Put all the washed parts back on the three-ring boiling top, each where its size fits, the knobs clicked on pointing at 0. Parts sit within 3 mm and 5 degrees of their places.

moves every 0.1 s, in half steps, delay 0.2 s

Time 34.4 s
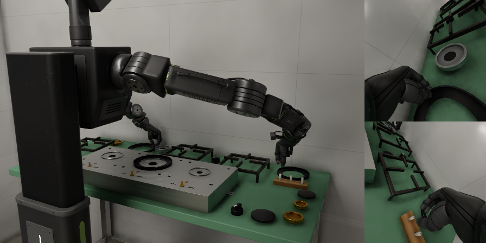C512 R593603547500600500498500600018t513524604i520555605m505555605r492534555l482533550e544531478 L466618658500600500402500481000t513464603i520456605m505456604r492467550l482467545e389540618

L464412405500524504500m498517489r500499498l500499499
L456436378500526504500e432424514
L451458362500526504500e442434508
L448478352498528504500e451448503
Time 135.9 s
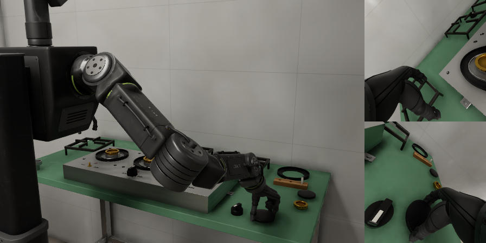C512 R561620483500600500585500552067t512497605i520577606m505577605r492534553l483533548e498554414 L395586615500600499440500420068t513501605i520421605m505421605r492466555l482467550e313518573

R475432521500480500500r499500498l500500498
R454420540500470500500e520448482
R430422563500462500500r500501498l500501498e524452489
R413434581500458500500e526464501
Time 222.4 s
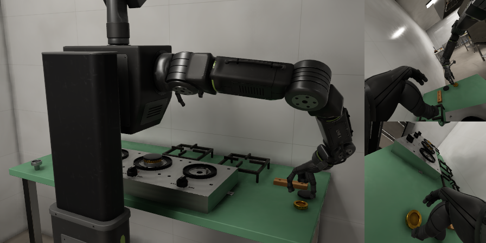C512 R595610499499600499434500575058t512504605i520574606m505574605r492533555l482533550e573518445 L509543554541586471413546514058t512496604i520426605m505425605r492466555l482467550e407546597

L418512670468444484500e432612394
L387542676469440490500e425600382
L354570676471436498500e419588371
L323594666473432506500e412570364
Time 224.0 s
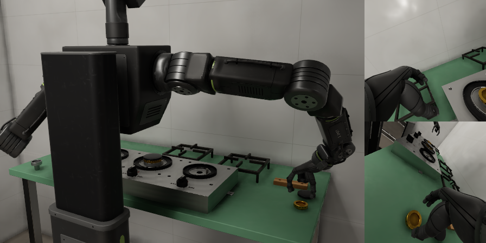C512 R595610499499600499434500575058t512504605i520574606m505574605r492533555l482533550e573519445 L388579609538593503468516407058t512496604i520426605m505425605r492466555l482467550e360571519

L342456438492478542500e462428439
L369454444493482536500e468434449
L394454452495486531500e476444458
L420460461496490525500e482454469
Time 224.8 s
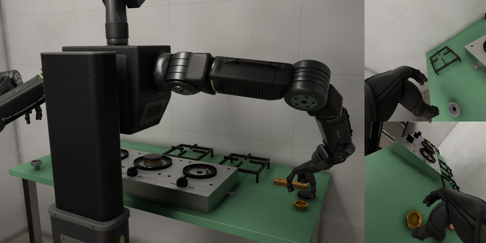C512 R595610499499600499434500575058t512504605i520574606m505574605r492533555l482533550e573519445 L346568592502600501484501401058t512496604i520426605m505425605r492466555l482467550e349551501

hold
hold
hold
hold
hold
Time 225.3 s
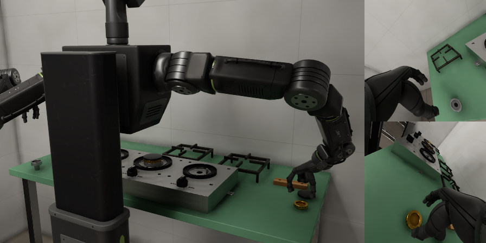C512 R595610499499600499434500575058t512504605i520574606m505574605r492533555l482533550e573519445 L344567591500600500485500401058t512496604i520426605m505425605r492466555l482467550e349549500

hold
L501502502
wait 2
L501500502
hold
L500500500
hold
L499504498
L500522500
L500544500
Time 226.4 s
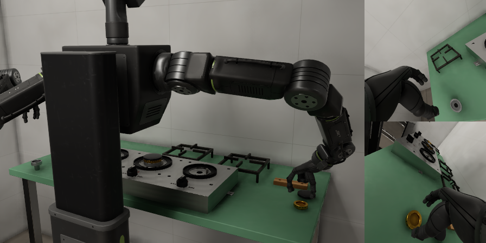C512 R595610499499600499434500575058t512504605i520574606m505574605r492533555l482533550e573518445 L345568591500600500484500401058t512496604i520426605m505425605r492466555l482467550e349549500

L500574500
L499598498
L499618498499498498500
L499626498
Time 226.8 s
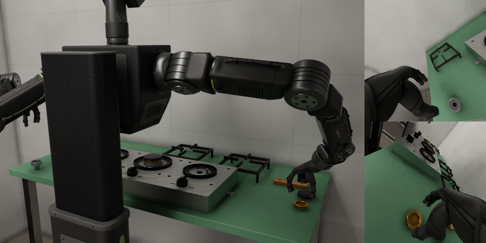C512 R595610499499600499434500575058t512504605i520574606m505574605r492533555l482533550e573518445 L345573591500600500484500401058t512496604i520426605m505425605r492466555l482467550e350551499

L502622499
L502608499
L502586499
L499562498
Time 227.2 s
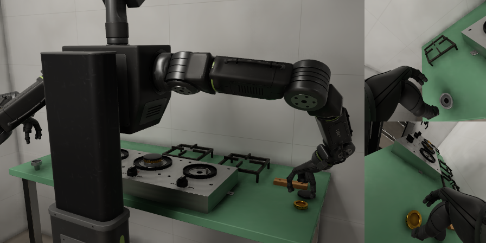C512 R595610499499600499434500575058t512504605i520574606m505574605r492533555l482533550e573518445 L345592591501600500485500401058t512496604i520426605m505425605r492466555l482467550e356558497

L499538498
hold
L500506500
hold
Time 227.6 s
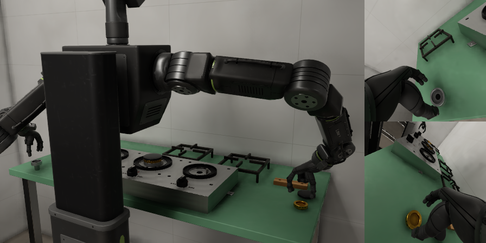C512 R595610499499600499434500575058t512504605i520574606m505574605r492533555l482533550e573518445 L345604591501600500485500401058t512496604i520426605m505425605r492466555l482467550e359562497

hold
L501512502
L502524503501502502500
L502536503
L499540503t500496500i500503500m500503500
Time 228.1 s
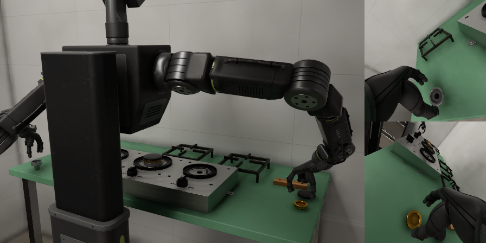C512 R595610499499600499434500575058t512504605i520574606m505574605r492533555l482533550e573518445 L345605591500600500485500401058t512496604i520426605m505425605r492466555l482467550e359562497

L498540501t500494500i500505500m500505500
L499536498t500494500i500505500m500505500
L500526500t500495500i500505500m500505500
Lt500495500i500505500m500505500
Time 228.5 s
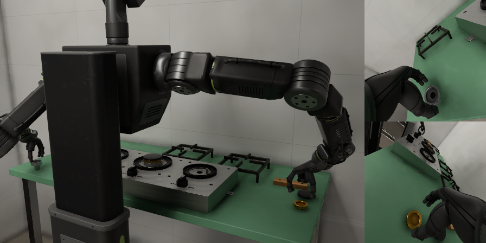C512 R595610499499600499434500575058t512504605i520574606m505574605r492533555l482533550e573518445 L345611592500600500485500401053t513493604i520428605m505428605r492466555l482467550e361564498

Lt500496500i500505500m500505500
Lt500496500i500505500m500505500
Lt500501500i500505500m500505500
Lt500499500i500501500m500501500
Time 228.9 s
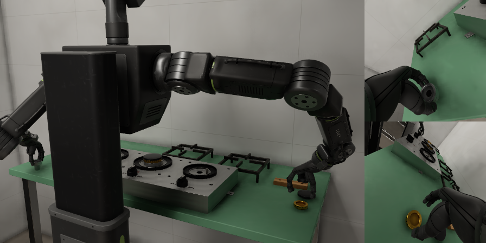C512 R595610499499600499434500575058t512504605i520574606m505574605r492533555l482533550e573518445 L345614591500600500485500401041t513488604i520434605m505434605r492466555l482467550e362565499

Lt501490499i500503500m500503499l501500499
Lt501480497i499506499m500506498r500500498l501500498
Lt502475495i499510498m500510497
Lt501478495r500500497l501500498
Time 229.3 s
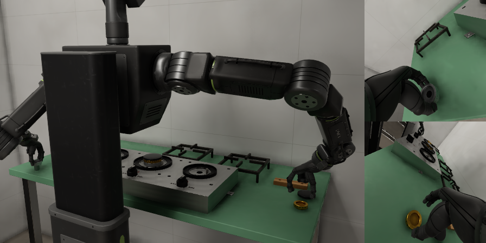C512 R595610499499600499434500575058t512504605i520574606m505574605r492533555l482533550e573518445 L345614592500600500485500401040t513488604i520436605m505436605r492466555l482467550e362565499

L500496500t502477495i499513498m499513497l501500498
L500478500500506500500r500500498
L505456501500512500500r500500498l500500498
L520434502500524500500
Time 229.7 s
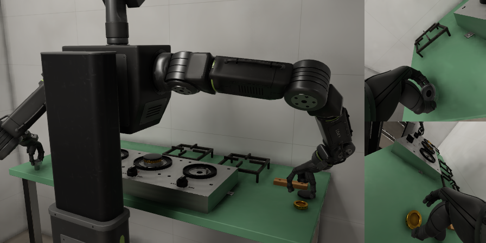C512 R595610499499600499434500575058t512504605i520574606m505574605r492533555l482533550e573519445 L345614591500600500484500401037t513486605i520437605m505436605r492466552l483467547e362565499

L540418505499534498500t502476494i498511497r500500498l500500498
L566416510499544498500
L589424514499548498500r499500498l500499498
L607438514500552500500
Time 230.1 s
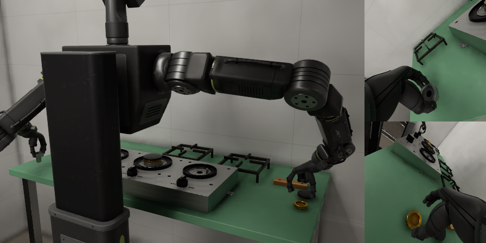C512 R595610499499600499434500575058t512504605i520574606m505574605r492533555l482533550e573518445 L349603592500600500472500404037t513486605i520437605m504437605r492466550l483467545e358561498

L620450512500552500500
L628464510500552500500t501477494m501511496r500499499l500499499
L631474508499554498500
L632480505499554498500
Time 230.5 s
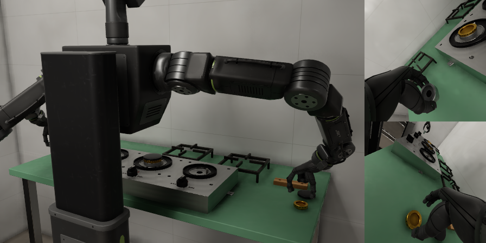C512 R595610499499600499434500575058t512504605i520574606m505574605r492533555l482533550e573519445 L366593594499600500446500416037t513486605i520437605m504436605r491466548l482466544e353557502

L633484502499554498500
L633486499499552498500r500499499
L634488497499552498500
L634488492501552497500e478484594
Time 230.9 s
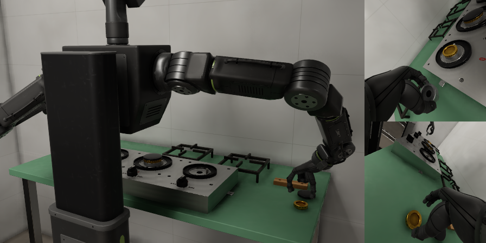C512 R595610499499600499434500575058t512504605i520574606m505574605r492533555l482533550e573518445 L387590596499600500424499434037t512486604i520437605m505436605r492466548l482466543e350556510

L634488488501554497500e474468607
L634488485501554497500e479464620
L632488482499552498500
L632486477499552498500
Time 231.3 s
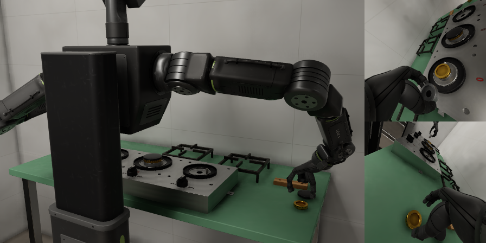C512 R595610499499600499434500575058t512504605i520574606m505574605r492533555l482533550e573519445 L408588595499600500409499459037t512486604i520437605m505436605r492465547l482465543e346554524

L632486473499552498500
L630486469501552497500e538476642
L625486465501552497500e562504628
L623486461501552497500e585532612
